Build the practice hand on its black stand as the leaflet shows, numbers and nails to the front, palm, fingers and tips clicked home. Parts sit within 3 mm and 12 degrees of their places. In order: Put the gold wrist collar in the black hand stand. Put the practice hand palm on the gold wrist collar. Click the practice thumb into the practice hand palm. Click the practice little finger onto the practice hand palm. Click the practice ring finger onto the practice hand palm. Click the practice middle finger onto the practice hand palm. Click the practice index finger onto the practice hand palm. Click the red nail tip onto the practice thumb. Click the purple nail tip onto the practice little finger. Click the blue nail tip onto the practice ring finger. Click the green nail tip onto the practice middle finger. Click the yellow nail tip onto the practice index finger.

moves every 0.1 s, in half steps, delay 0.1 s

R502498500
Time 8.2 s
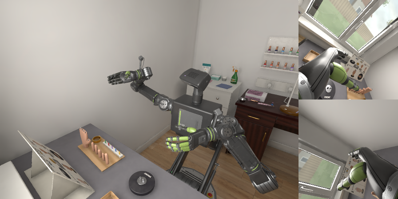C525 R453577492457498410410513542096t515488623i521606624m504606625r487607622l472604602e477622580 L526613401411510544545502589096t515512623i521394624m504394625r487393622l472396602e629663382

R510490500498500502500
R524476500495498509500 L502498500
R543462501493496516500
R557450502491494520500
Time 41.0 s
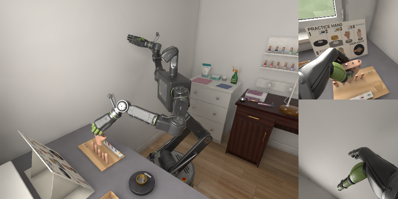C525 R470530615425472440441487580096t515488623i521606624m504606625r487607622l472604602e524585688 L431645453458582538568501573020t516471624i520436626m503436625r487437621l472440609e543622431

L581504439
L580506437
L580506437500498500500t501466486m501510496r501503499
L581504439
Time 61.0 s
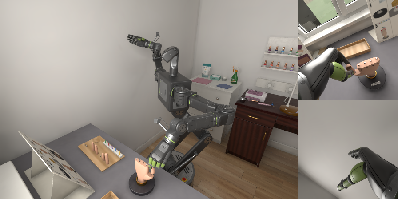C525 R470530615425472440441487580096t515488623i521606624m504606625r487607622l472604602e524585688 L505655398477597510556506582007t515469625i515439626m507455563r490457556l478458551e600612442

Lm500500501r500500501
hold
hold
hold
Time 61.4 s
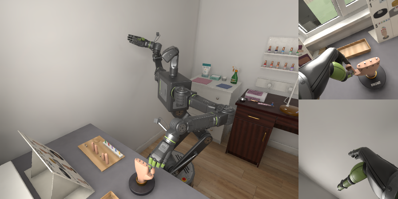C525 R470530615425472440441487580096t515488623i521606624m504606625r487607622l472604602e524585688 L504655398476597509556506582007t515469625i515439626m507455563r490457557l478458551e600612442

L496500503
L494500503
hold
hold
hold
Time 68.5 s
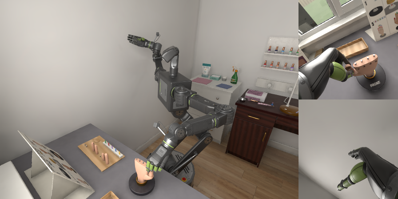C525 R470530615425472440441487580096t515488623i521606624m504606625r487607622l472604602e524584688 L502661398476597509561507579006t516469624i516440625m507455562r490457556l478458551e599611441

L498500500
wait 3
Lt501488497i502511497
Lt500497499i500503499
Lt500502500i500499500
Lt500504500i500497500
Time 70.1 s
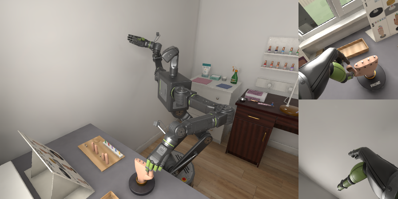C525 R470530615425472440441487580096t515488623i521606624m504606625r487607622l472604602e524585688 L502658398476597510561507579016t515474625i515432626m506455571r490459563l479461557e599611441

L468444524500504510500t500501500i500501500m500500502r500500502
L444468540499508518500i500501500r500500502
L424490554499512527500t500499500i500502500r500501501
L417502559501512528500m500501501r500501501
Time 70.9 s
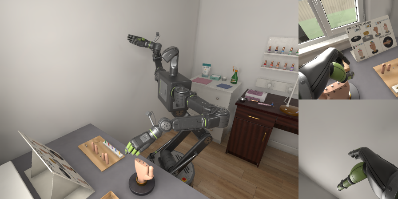C525 R470530615425472440441487580096t515488623i521606624m504606625r487607622l472604602e524585688 L472651419450585516569528567014t515474625i515433626m506457574r490460566l478461559e588614436

L415524557498522500500
L416530555495524493500
L418534553493526485500
L423536550495528481500
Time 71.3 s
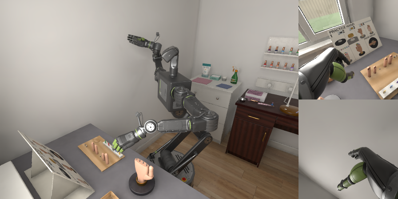C525 R470530615425472440441487580096t515488623i521606624m504606625r487607622l472604602e524585688 L454658431458588523581525553013t515473625i515433626m506456574r490460566l478461559e570616431

L429536547494528477500
L431536545492526477500
L433536544492524477500
L438538543494522479500e405502513
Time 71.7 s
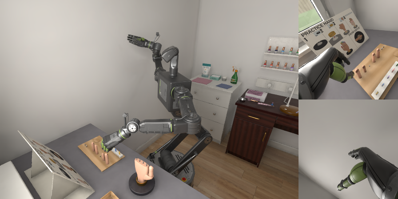C525 R470530615425472440441487580096t515488623i521606624m504606625r487607622l472604602e524585688 L441666440476594525592514536013t515473625i515433626m506456574r490460566l478461559e554617430

L450536537495520485500
L470532524497510492500
L490528510
L498516502498500500500
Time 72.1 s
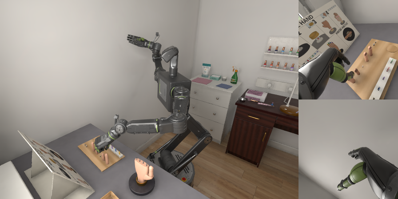C525 R469530615425472440441487580096t515488623i521606624m504606625r487607622l472604602e524584688 L433674446489596524597504525013t515473625i515433626m506456574r490460566l478461559e537619432

L500506502
L500500502
hold
hold
hold
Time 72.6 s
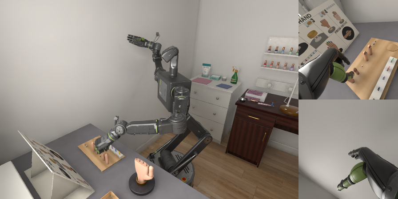C525 R470530615425472440441487580096t515488623i521606624m504606625r487607622l472604602e524585688 L433676446489597524597505525013t515473625i515433626m506456574r490460566l478461559e536619433

hold
hold
L504498499
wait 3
L497514509
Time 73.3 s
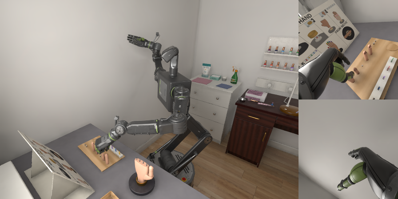C525 R470530615425472440441487580096t515488623i521606624m504606625r487607622l472604602e524585688 L433675446489597524597505525013t515473625i515433626m506456574r490460566l478461559e537619432

L493530516502498500500t500498500i500502500
L492538514t500499500i500501500
L495534507t500499500i500502500
L498532502t500499500
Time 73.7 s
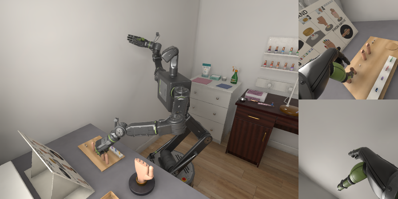C525 R470530615425472440441487580096t515488623i521606624m504606625r487607622l472604602e524585688 L432682449489596524597505526012t515472625i515434626m506456574r490460566l478461559e534622433

L500526502
L500516502
hold
L500498500
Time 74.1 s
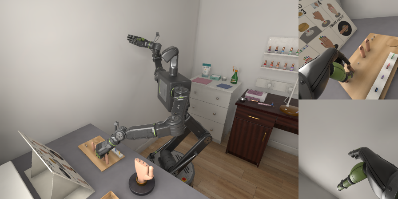C525 R470530615425472440441487580096t515488623i521606624m504606625r487607622l472604602e524585688 L432687449489596524597505526011t515471625i516435626m506456574r490460566l478461559e534623434

Lt500495500i500506500
hold
Lt500495500i501507500
Lt500495500
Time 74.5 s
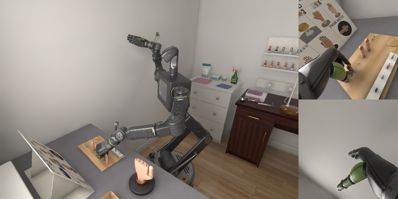C525 R470530615425472440441487580096t515488623i521606624m504606625r487607622l472604602e524585688 L432687449489596524597505526005t515468625i516440626m506456574r490460566l478461559e534623434

Lt500496498i501506498
Lt501489496i502512495m500500497r500500498l501500498
Lt501484494i502517493r500500497
Lt502483494m500500497l501499497
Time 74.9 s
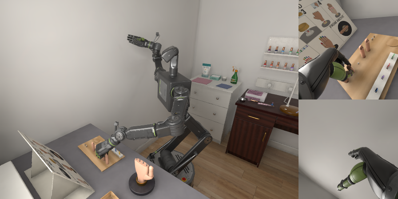C525 R470530615425472440441487580096t515488623i521606624m504606625r487607622l472604602e524585688 L432687449489596524597505526002t515467624i516443625m506456572r490460564l479461558e534623434

Lt502483494m500500497r500500497
Li503515494m500500497r500500497l501500498
Lm500500497l500500498
L500496500m500500497r500500497l500500498
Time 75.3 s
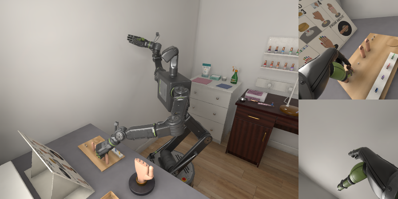C525 R470530615425472440441487580096t515488623i521606624m504606625r487607622l472604602e524585688 L432687449489596524597505526002t515466624i516442625m506456569r491460562l479460555e534623434

L500480500
L502462500t503484495i502516494m500500497r500500497l500499498
L504448499
L510442496m500500497r499499498l500499498
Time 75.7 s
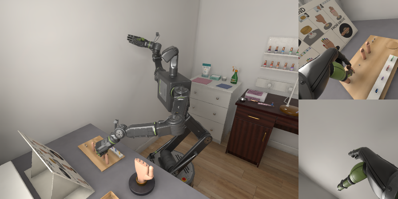C525 R470530615425472440441487580096t515488623i521606624m504606625r487607622l472604602e524585688 L432680449489596524597505526002t515466624i517442625m506456566r491460558l479459553e535621433

L517428491
L522414486
L529406483m500499499r500499499l500499499
Re502500500 L539406481500500500500e541468491
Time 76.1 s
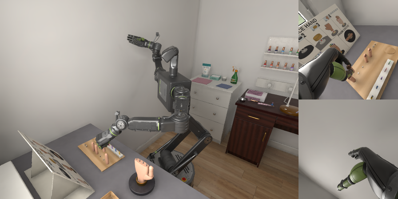C525 R470530615425472440441487580096t515488623i521606624m504606625r487607622l472604602e524585688 L436662446488596524596505526002t515466624i517442625m507456564r490459557l478459552e541616431

L559420478500498500500
L577434474500496500500r500498499
L589452472502494500500
L596464471502492498500
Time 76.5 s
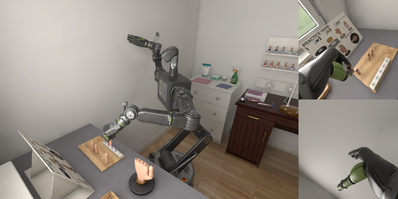C525 R470530615425472440441487580096t515488623i521606624m504606625r487607622l472604602e524585688 L452648440487596524595505529002t515466624i517442625m507455563r490457556l478458551e557613430

L596470471500492498500
L596470471500492500500
L596470471502492500500t504483494
L594472471502494498500
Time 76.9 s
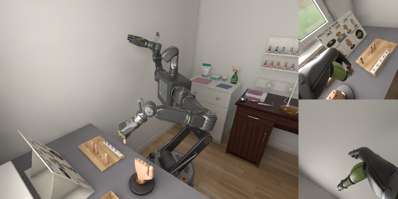C525 R470530615425472440441487580096t515488623i521606624m504606625r487607622l472604602e524585688 L471642435486596523594506535002t515466624i517442625m507455563r490457556l478458551e572614431

L583480465500494498500
L565490456500494500500
L536502449
L509514446502498498500e500504502
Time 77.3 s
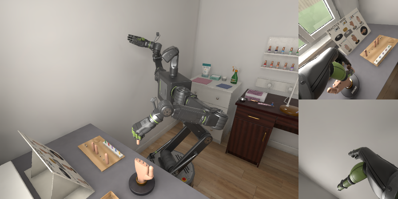C525 R471530615425472440441487580096t515488623i521606624m504606625r487607622l472604602e524585688 L488639425484596522592506539002t516466624i517442625m507455563r490457556l478458551e589616436

L490524445e485504496
L485526448
L487520458
L489516470
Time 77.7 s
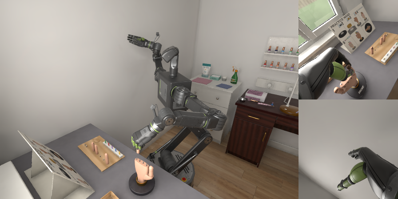C525 R470530615425472440441487580096t515488623i521606624m504606625r487607622l472604602e524585688 L486643415485596523592504540002t516466624i517442625m507455563r490457556l478458551e586616435

L493508483
L497502492
hold
hold
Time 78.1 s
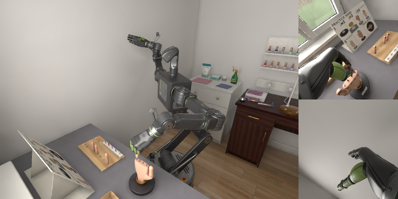C525 R470530615425472440441487580096t515488623i521606624m504606625r487607622l472604602e524585688 L486645411485596523592505540002t516466624i517442625m507455563r490457556l478458551e584616434

hold
hold
L496498501
L494498503
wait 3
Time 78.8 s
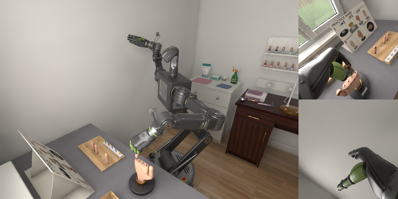C525 R470530615425472440441487580096t515488623i521606624m504606625r487607622l472604602e524585688 L485645411485596523592505540002t516466624i517442625m507455563r490457556l478458551e584616434

L498500502
L497504505498500498500
L497508505
L497510505500502498500
L497510505
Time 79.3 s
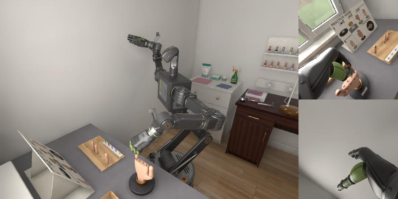C525 R470530615425472440441487580096t515488623i521606624m504606625r487607622l472604602e524585688 L485647412486597522592504539002t516466624i517442625m507455563r490457556l478458551e584616434

L496508503
L498510502
L498510500
L498510500
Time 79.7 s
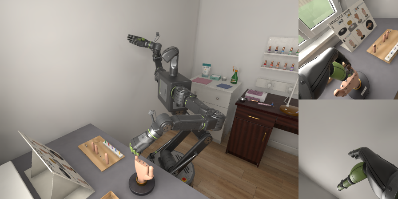C525 R470530615425472440441487580096t515488623i521606624m504606625r487607622l472604602e524585688 L485649412487597522592504539002t516466624i517442625m507455563r490457556l478458551e584616434

L498510500
L498506502
L498498500
L498498500
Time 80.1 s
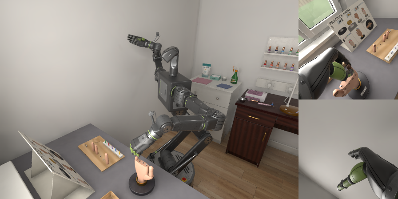C525 R470530615425472440441487580096t515488623i521606624m504606625r487607622l472604602e524585688 L485650412486597522592504539002t516466624i517442625m507455563r490457556l478458551e584615434

hold
hold
hold
hold
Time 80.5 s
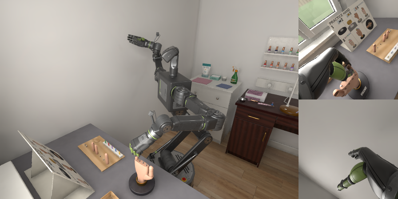C525 R470530615425472440441487580096t515488623i521606624m504606625r487607622l472604602e524585688 L485650412487597522592504539002t516466624i517442625m507455563r490457556l478458551e584615434

L498504500
L498508500
L498510500
L498514500
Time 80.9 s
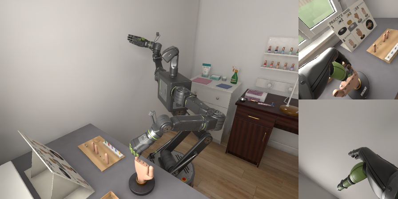C525 R470530615425472440441487580096t515488623i521606624m504606625r487607622l472604602e524585688 L485650412486596522592504539002t517466624i517442625m507455563r490457556l478458551e584615434

hold
hold
hold
L500516500
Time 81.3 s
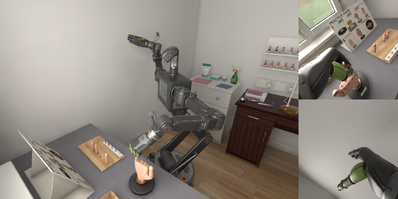C525 R470530616425472440441487580096t515488623i521606624m504606625r487607622l472604602e524585688 L485650412486596522592505539002t517465624i517442625m507455563r490457556l478458551e584615434

L500520500t502485495
L500522500
L498524500
L498500498500500498500
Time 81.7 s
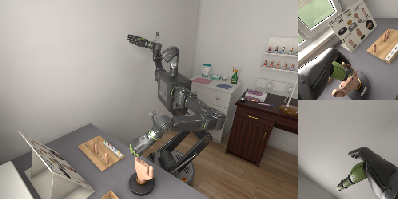C525 R471530616425472440441487580096t515488623i521606624m504606625r487607622l472604602e524585688 L485651412485596522592505539002t517465624i517442625m507455563r490457556l478458551e584615434

Lt499485495
hold
L498502500
hold
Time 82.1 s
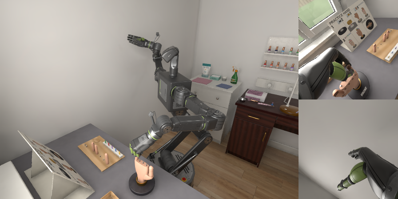C525 R470530615425472440441487580096t515488623i521606624m504606625r487607622l472604602e524585688 L485651412486597522592505539003t517467624i517443625m507455563r490457556l478458551e584615434

hold
L498502500t500490497i501509497
L498502500500500498500t500498500i500502500
Lt500502500i500498500
Lt500504500i500497500
Lt500504500i500497500
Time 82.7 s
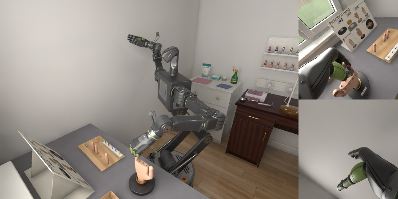C525 R470530615425472440441487580096t515488623i521606624m504606625r487607622l472604602e524585688 L485651412486597522592504539004t517468624i516442626m507455563r490457556l478458551e584615434

hold
Lt499500500i500497500m500500502r500501502l500501501
L498498502i499497500m500502504r500502504l500502504
Lm500501507r500503505l501503504
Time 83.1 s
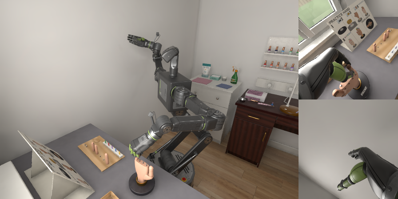C525 R470530615425472440441487580096t515488623i521606624m504606625r487607622l472604602e524585688 L485651412487597522592504539009t516471624i516438626m507455564r490458557l478459551e584615434

Lt499500500m500500505r500501506l501501505
L498490500t499501500i499498500m500500504
L498470500r500500504l500500503
L491456508501498504500t500502500m500500502l500501502
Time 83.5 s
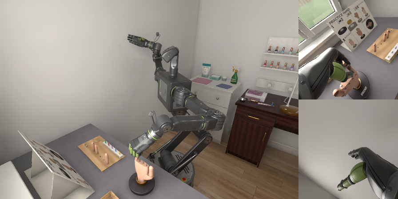C525 R470530615425472440441487580096t515488623i521606624m504606625r487607622l472604602e524585688 L485650412487597522592504539010t515471624i515435626m507456570r490459563l479460557e584615434

L474462523502490510500m500500502r500500502l500500502
L454480538503484518500i500499500m500500502l500500502
L441502547504480524500m499500502r500500501
L434518552504478526500
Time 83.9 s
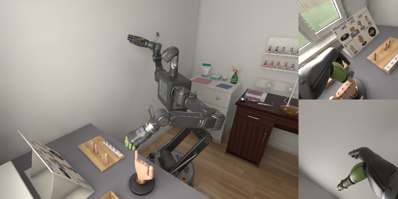C525 R470530615425472440441487580096t515488623i521606624m504606625r487607622l472604602e524585688 L476644419472594521586514549012t515472624i515434626m507456573r490459566l478461560e583615434

L431524557504476526500m500500502
L427526559506476525500m500500501
L423526562505478519500
L420528565504480511500t500501500
